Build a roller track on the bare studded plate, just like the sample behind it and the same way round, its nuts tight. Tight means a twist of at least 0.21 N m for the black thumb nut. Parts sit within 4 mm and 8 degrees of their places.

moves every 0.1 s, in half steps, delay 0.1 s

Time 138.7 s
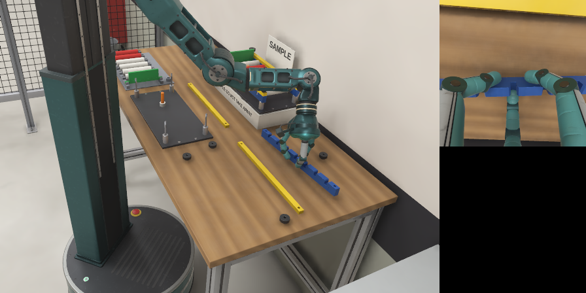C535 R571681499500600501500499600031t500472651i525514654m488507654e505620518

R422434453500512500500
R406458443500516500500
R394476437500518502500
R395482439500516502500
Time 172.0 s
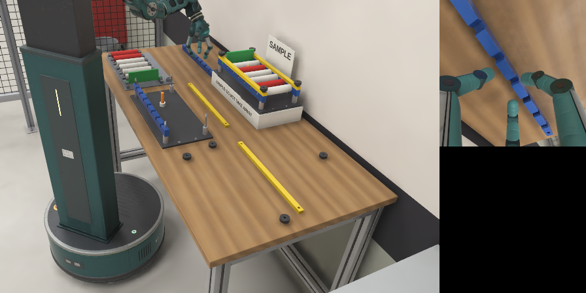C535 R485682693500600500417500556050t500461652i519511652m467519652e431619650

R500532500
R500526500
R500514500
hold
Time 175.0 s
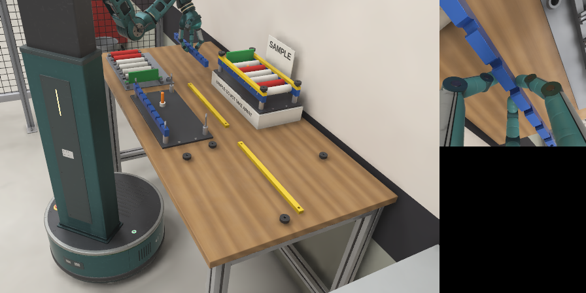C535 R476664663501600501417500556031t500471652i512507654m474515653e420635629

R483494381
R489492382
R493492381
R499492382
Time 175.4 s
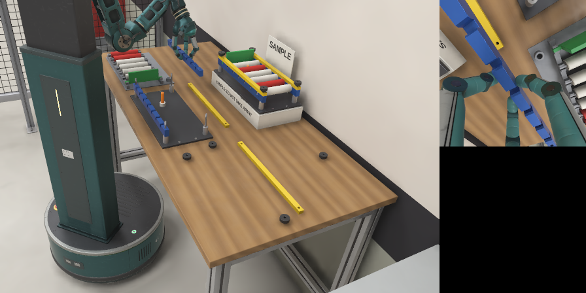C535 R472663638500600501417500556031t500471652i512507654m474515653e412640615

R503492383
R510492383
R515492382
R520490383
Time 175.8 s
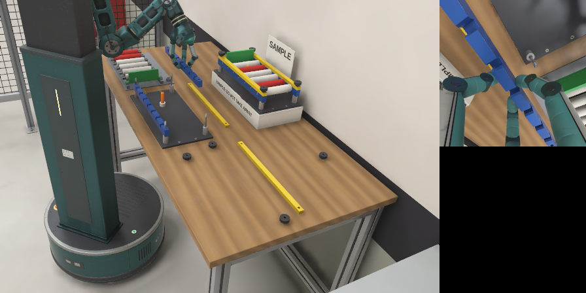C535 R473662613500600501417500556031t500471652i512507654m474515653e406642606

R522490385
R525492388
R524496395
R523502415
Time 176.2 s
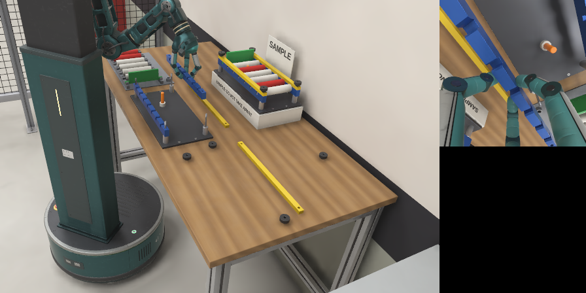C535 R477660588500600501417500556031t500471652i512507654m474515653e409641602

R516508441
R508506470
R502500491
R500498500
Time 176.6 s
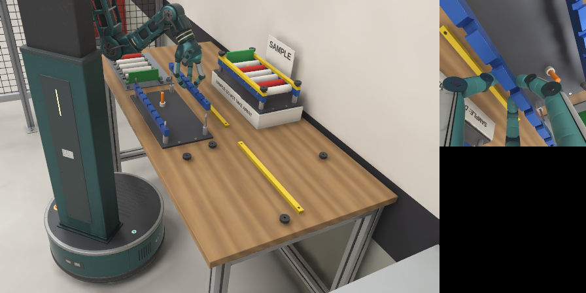C535 R481662574500600500417500556031t500471652i512507654m474515653e413640599

hold
R500500500
R500508502499500504500
R500518502498500511500
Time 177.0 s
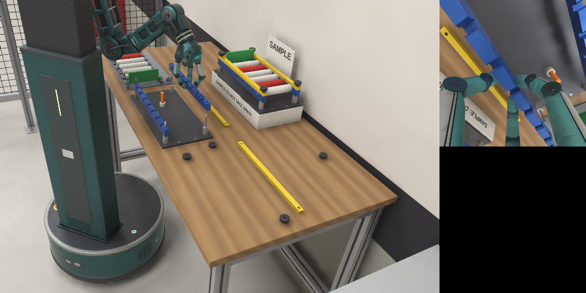C535 R481662574501600500417501556031t500471652i512507654m474515653e413640599

R500516502
R500512502
R498510500
R498510500
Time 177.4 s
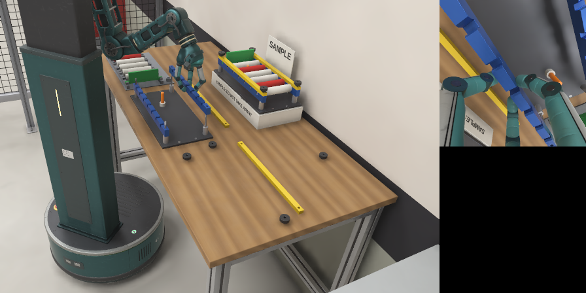C535 R481666574496600499417497556031t500471652i512507654m474515653e413640599

R500506500
hold
hold
R498498500
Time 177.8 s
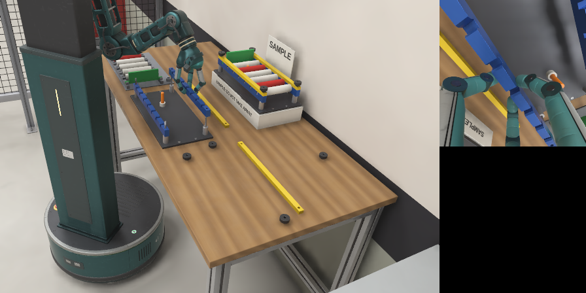C535 R481668574496600499417497556031t500471652i512507654m474515653e412641599

hold
R498504500
R498510500
R500510500
R500508500
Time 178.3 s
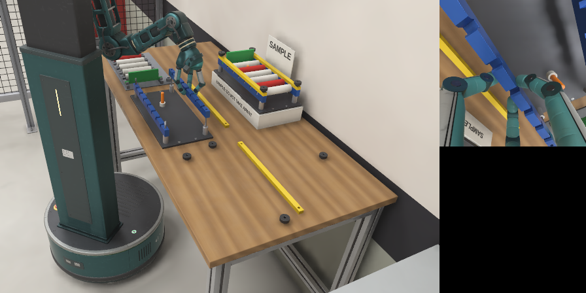C535 R481669574496600499417497556031t500471652i512507654m474515653e411641599

R500504500
hold
hold
R500510500
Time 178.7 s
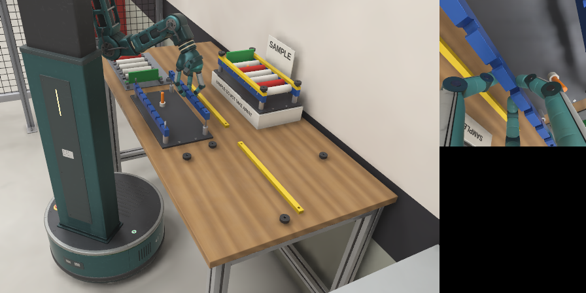C535 R481670574496600499417497556031t500471652i512507654m474515653e411641599

R500524500
R498530500
R498526500
R500522500
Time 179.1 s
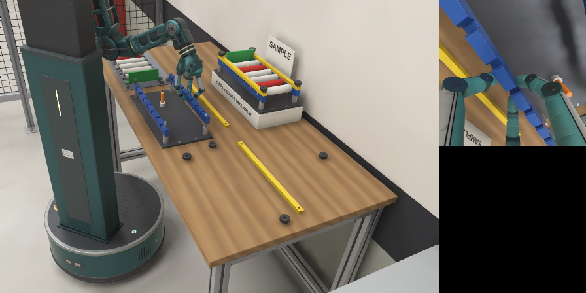C535 R481675574496600499417497555031t500471652i512507654m474515653e409641600

R500516500
R500508500
hold
hold
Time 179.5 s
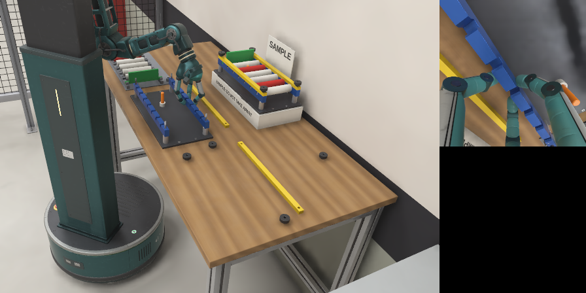C535 R481679574496600499417497556031t500471652i512507654m474515652e408641600

R500500500t500500501i498499499m501500500
Rt500501500i499500500
R500498500t500499500i501500500m499501500
Rt500498500i501500500m498501500
Rt500497500i501501499m498501500
Rt500497500i502501499m497502500
Rt500496500i503501499m497502500
Rt500498500
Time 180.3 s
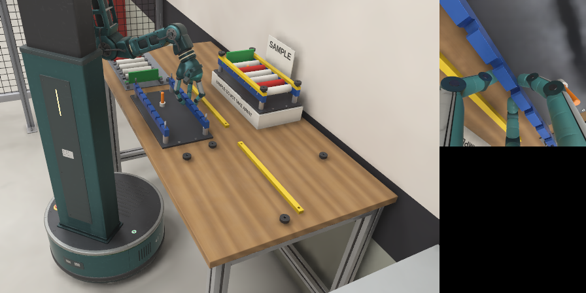C535 R481679574496600499417497556037t500468652i514508654m472516653e408641600

Rt500500499i504502500m499500500
Rt500502500i507504500m502499500
Rt500503500i511506499m503498499
R500498500i509505499m503498500
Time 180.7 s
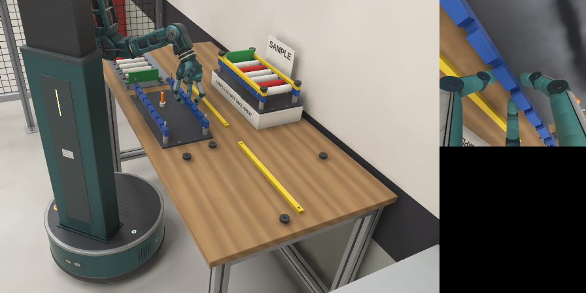C535 R481679574496600499417497556043t500467652i518511653m470517653e408641600

R498486500
R498462500i502501500
R491444514500494500500
R475432538500486500500
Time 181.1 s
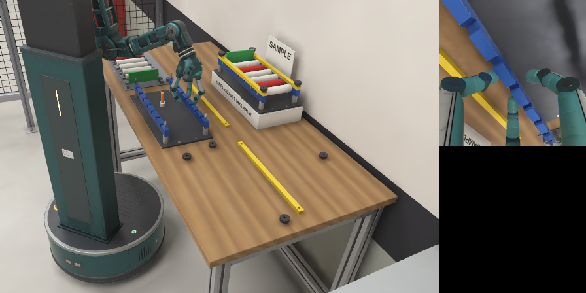C535 R481675574496600499417497556046t500469652i527515653m473516653e409641600

R455444565500476500500
R441468586498468498500
R433490598498464498500
R430500601498464500500
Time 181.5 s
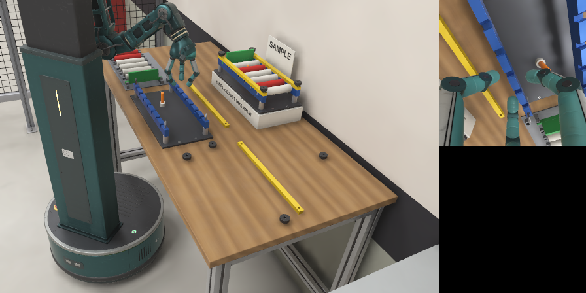C535 R472664587498600497409499541045t500469652i527515653m473515653e403642602

R430504601498462500500
R432506601500462500500
R432506601500462500500
R432504601498462500500
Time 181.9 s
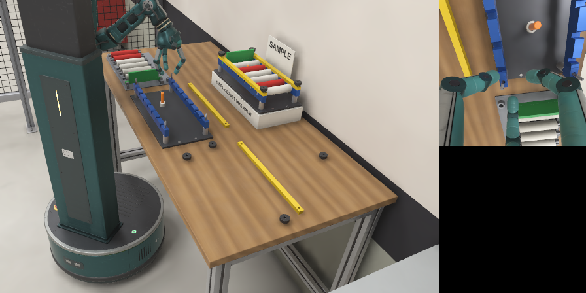C535 R458664608500600494401501515045t500469652i527515653m473515653e386642601

R432504601498464502500
R433504598498466502500
R437506595498466502500
R437506595498464502500
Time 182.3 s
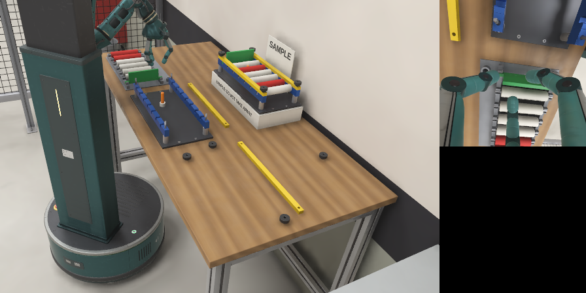C535 R443664629502600491401501488045t500469652i527515653m473515653e385641592

R435504598498464502500
R432504601497464503500
R430504601497464503500
R430504603497462503500
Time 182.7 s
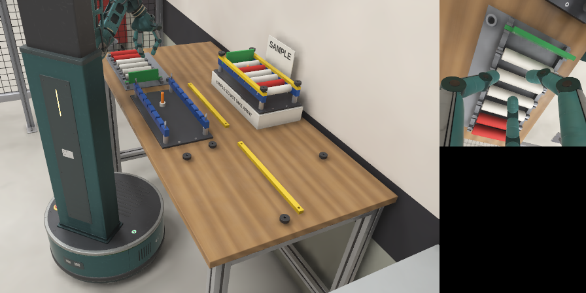C535 R429665649504599489407500462045t500469652i527515653m473515653e394642595

R432504603497462503500
R432504603495462505500
R430506603495464505500
R430508603497464505500
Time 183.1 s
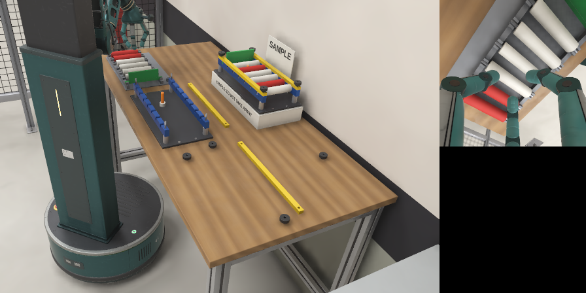C535 R415666671506599487421496438045t500469652i527515653m473515653e396642611

R435520596497464503500
R441540586497468503500
R457556565497476503500
R477560534
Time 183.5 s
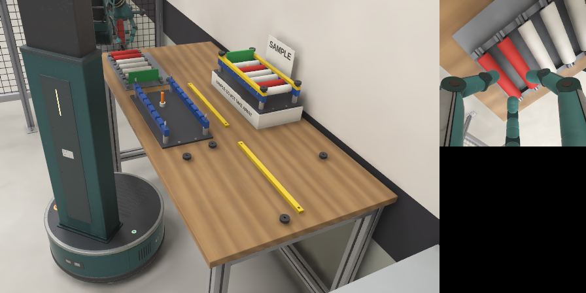C535 R401670691508598484439492421045t500469652i527515653m473515653e393639626

R492548510502496502500
R500526500
hold
hold
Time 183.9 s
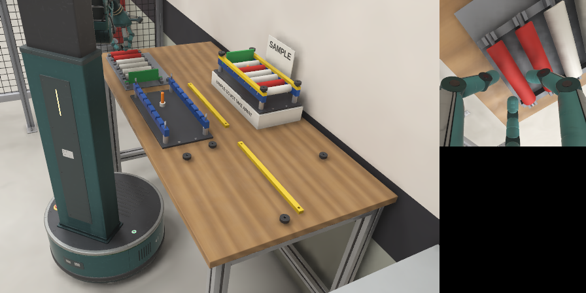C535 R398680695508598484444491418045t500469652i527515653m473515653e393639627

hold
R500506502
R502516502
R502530500
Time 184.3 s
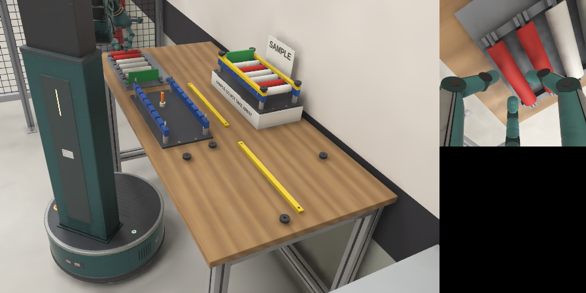C535 R398680695508598485444492418045t500469652i527515653m473515653e393639627

R500536500
R500524500
hold
hold
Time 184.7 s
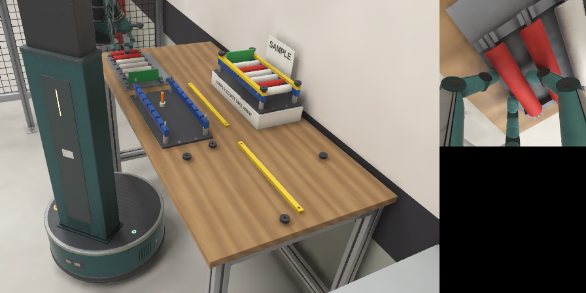C535 R398686695508598484444491418045t500469652i527515653m473515653e393639626

hold
Rt500506501i492495500m505497500
hold
Ri492495500
Rt500503499i490494498
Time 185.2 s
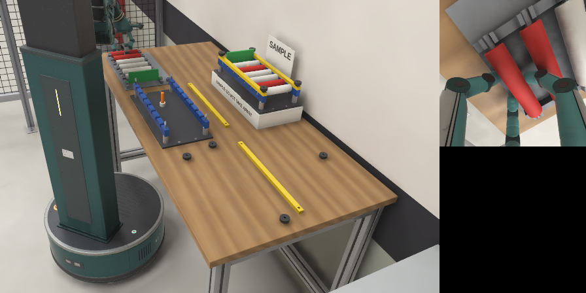C535 R399686695508598484444492418038t500473653i524514654m476514653e393639625

Rt500504498i489494497m504498498
Rt500506497m506497498
Rt500507497m507496497
Rt500507497m508495497
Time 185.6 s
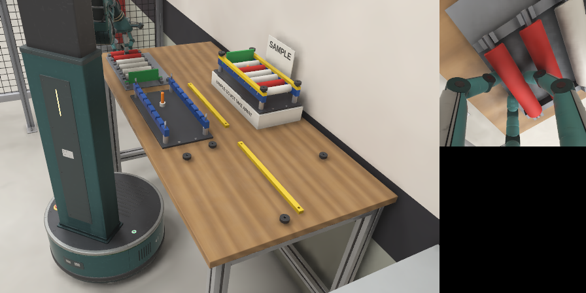C535 R399686695508598484444492418036t500474652i523513655m477513653e393639625

hold
hold
R500476500
R500448500
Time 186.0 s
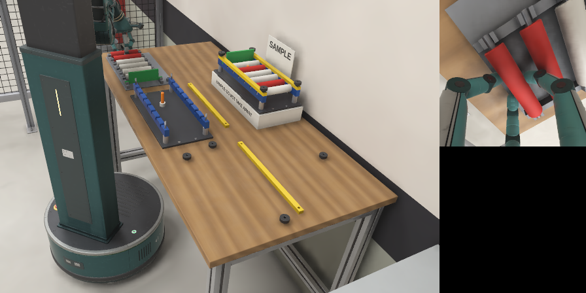C535 R398686695508598484444491418035t500475652i524514655m479512652e393639625

R498420498
R492406491500496502500
R470414467501484504500
R447434444499472506500
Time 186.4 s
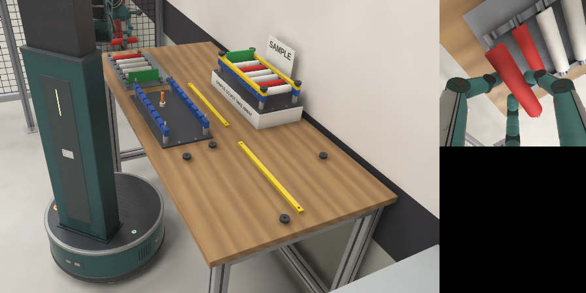C535 R397669694507599486446492416035t500475652i524514655m479512652e392638628

R433458426499464506500
R425476420502460508500
R423486416502458508500
R421490417502458508500
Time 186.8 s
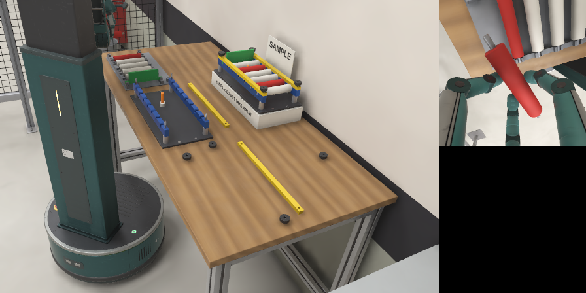C535 R382661678506599489471492405035t500475652i524514655m479512652e391641619

R421492417502458508500
R422492414502458508500
R423492416502458508500
R421492417502458508500
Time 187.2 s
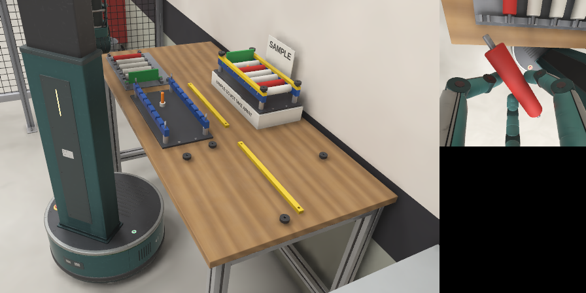C535 R366658661504600494502494400035t500475652i524514655m479512652e393642607

R421492417501458506500
R421490417503458505500
R423492418503458505500
R428492423503462505500
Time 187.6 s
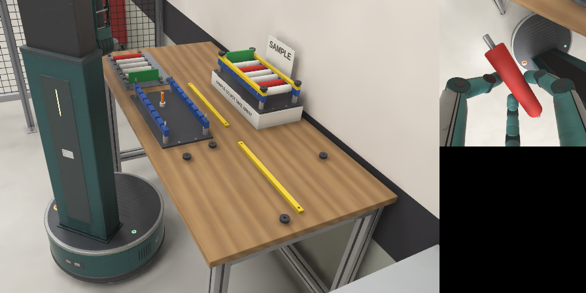C535 R349656643502600498533498406035t500475652i524514655m479512652e396642603

R442494439501468504500
R457496454501476504500
R476498474
R492498491498496502500
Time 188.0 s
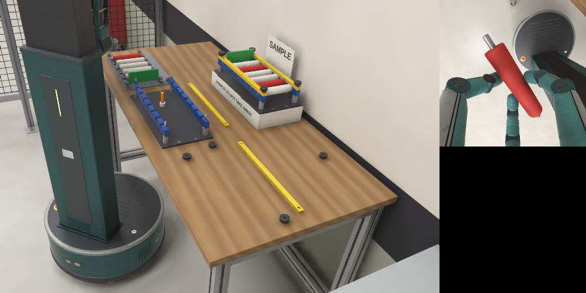C535 R338655631500600501552501414035t500475652i524514655m479512652e394642604

hold
R500500500
hold
B492500500
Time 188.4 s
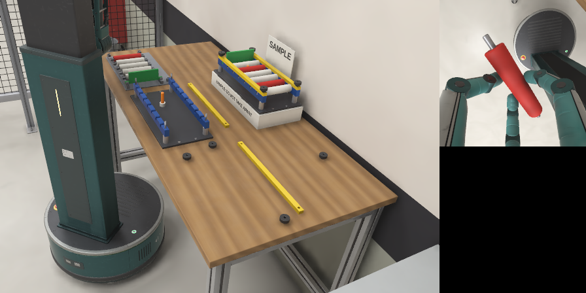C535 R338655631500600500552500415035t500475652i524514655m479512652e394642604

B478500501
B463500501
B452500502
B444500502
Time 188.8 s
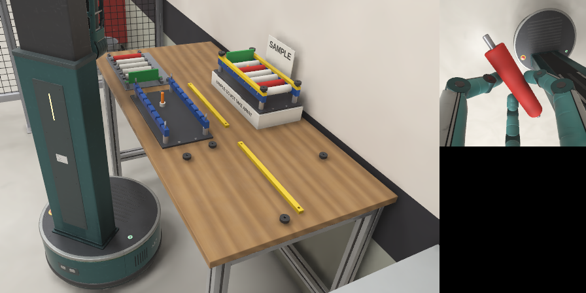C535 R334655622499600499552500415035t500475652i524514655m479512652e391642596

B442500503
B445500502
B453500502
B464500502
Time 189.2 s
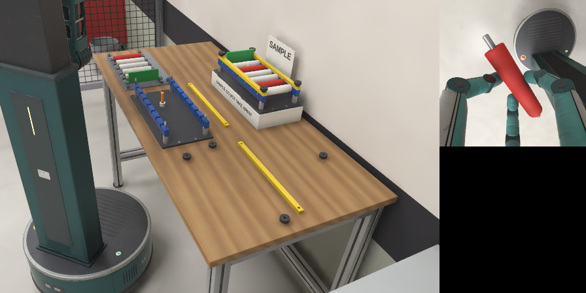C535 R325655597500600500553500415035t500475652i524514655m479512652e383642573

B478500501
B492500499
B500500495
B501500488
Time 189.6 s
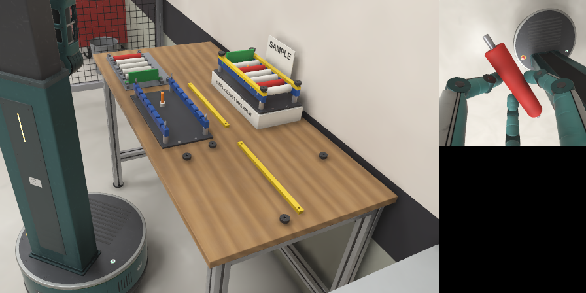C535 R323655589500600500553501415035t500475652i524514655m479512652e380642563

B500500480
B500500473
B500500467
B500500461
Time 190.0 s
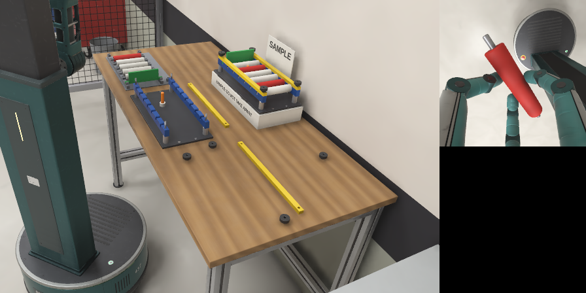C535 R326655593500600500548500412035t500475652i524514655m479512652e381642563

B500500455
B500500449
B500500444
R502498500 B500500439
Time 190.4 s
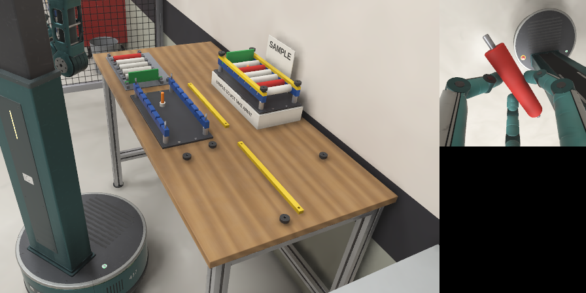C535 R333655600499600500535500406035t500475652i524514655m479512652e383642562

B500500434
B500500430
B500500426
B500500423
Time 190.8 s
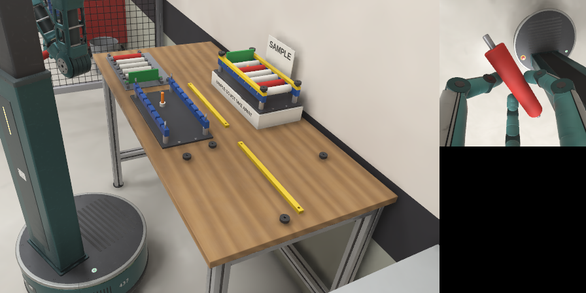C535 R346655607499600500515500401035t500475652i524514655m479512652e387642560

B500500420
B500500417
B500500416
B500500415
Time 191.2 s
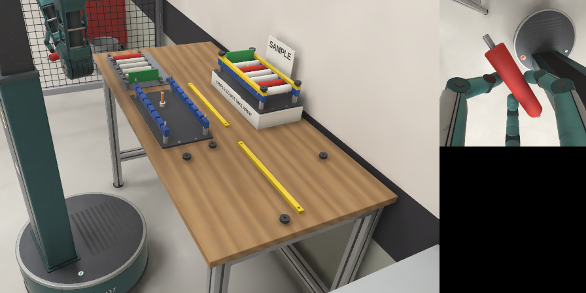C535 R362655612500600500491500400035t500475652i524514655m479512652e390642557

B500500415
B500500415
B500500415
B500500416
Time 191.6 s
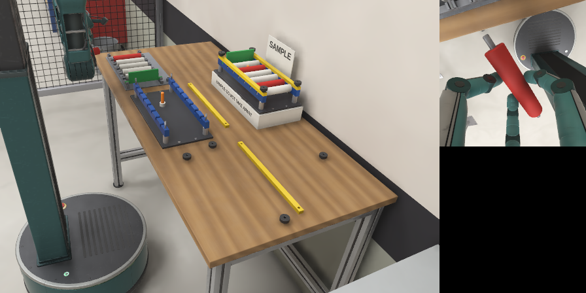C535 R380655614500600500466500406035t500475652i524514655m479512652e393642553

B500500418
B500500420
B500500423
B500500426
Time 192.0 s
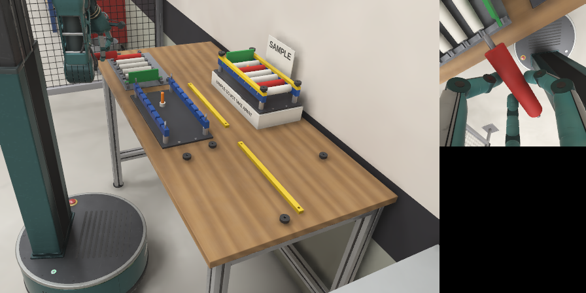C535 R396655611500600500445500417035t500475652i524514655m479512652e395642548

B500500431
B500500436
B500500440
B500500445
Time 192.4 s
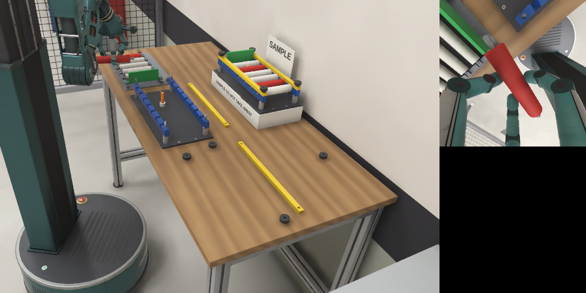C535 R409655605500600501429500430035t500475652i524514655m479512652e395642544

B500500451
R498500500 B500500457
B500500463
B500500470
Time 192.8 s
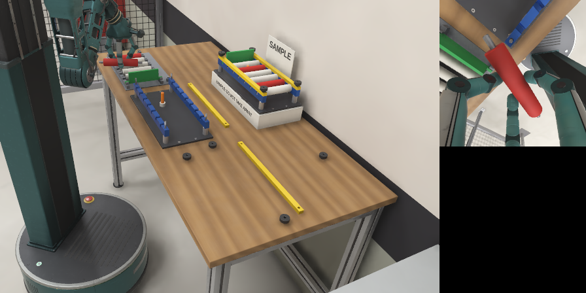C535 R417655600500600501420500441035t500475652i524514655m479512652e395642541

B500500477
B500500483
B500500490
B502500495
